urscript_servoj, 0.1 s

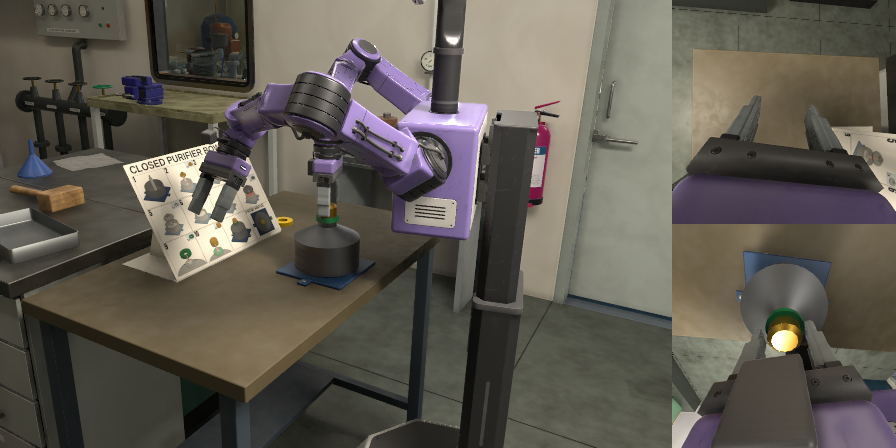R joints 125 6 75 113 97 81 -109, 301 72 1012, 0 0 -100, 4 -100 0, 58. L joints 145 51 41 119 51 110 85, 481 332 1065, 23 51 -83, 92 -40 0, 62. Torso joints 749. Base. Camera -102 1406 1471, 26 -90 -34, -96 -28 2
servoj([2.1887, 0.0990, 1.3130, 1.9690, 1.6966, 1.4181, -1.9047]) # right
rq_move(98) # right
servoj([2.5231, 0.8816, 0.7138, 2.0707, 0.8962, 1.9250, 1.4773]) # left
rq_move(87) # left
set_torso([0.749])
set_base([0.000, 0.000, 0.0000])

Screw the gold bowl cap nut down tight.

servoj([2.1629, 0.1054, 1.3291, 1.9684, 1.6645, 1.4429, -2.5568]) # right
set_base([0.000, 0.000, 0.0001])
